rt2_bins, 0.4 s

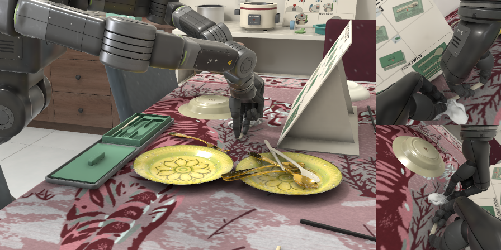R 573 -75 768, -3 -9 -100, 36 93 -9, 23, tips 15 28 125, 24 66 126, 7 65 126, -10 40 66, -21 39 60. L 598 12 790, -4 -10 -99, -94 35 0, 0, tips 17 -39 125, 24 -50 126, 6 -46 125, -10 -43 56, -22 -42 51. Base. Camera 479 -1302 1197, -3 95 -32, 100 3 -1

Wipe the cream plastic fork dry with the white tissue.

0 128 128 128 128 128 128 188 128 128 128 128 128 128 128 128 127 128 128 128 128 128 128 128 128 122 128 128 128 255 128 128 128 128 128 128 128 128 128 128 128 128 128 128 128 128 128 128
